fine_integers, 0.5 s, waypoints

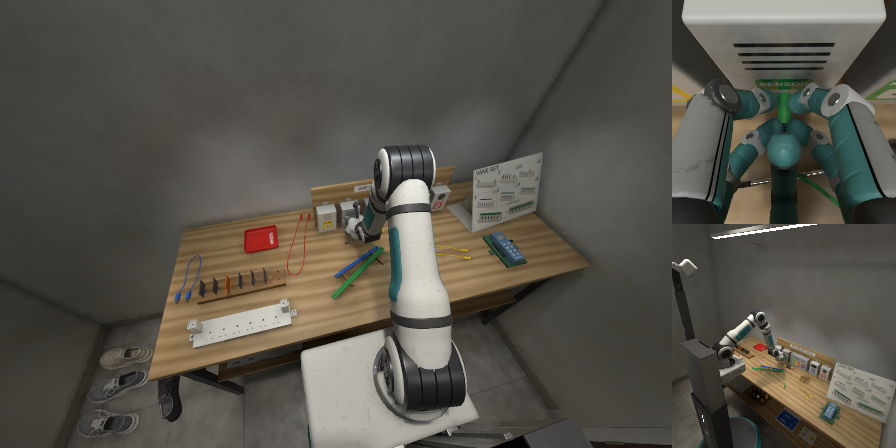R 687 -77 60, 74 0 -67, -55 -58 -60, 21, tips 0 -23 147, 19 -6 147, 3 11 144, 12 -17 94, -10 1 144. Base. Head -14 49. Camera 15 168 878, 64 -16 -75, -24 -97 0
68704,-7705,6045,-22889,11797,-10221,2053,0,-2276,14675,1937,-649,14680,290,1059,14389,1240,-1702,9362,-1021,102,14421,0,0,0,-2432,8502

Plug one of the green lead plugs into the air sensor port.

67879,-7706,5845,-22821,11777,-10286,1607,0,-2270,14675,1925,-652,14682,-371,-210,13572,1241,-1710,9334,225,126,13794,20,13,6,-2415,8502
